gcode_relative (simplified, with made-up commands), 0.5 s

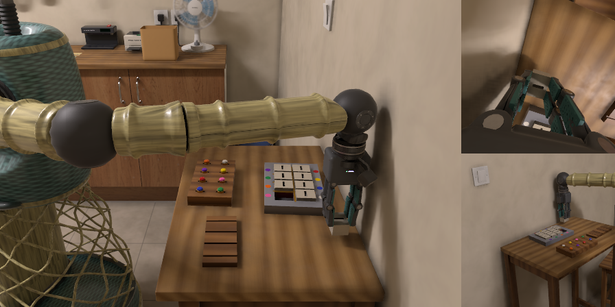R 971 -103 66, 0 0 -100, -93 -37 0, 34. Camera 1008 -863 571, -32 84 -45, 94 35 0

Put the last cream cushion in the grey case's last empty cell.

G91 G1 X-41.2 Y26.6 Z29.3 A-0.1 B0.0 C24.8 S30.6
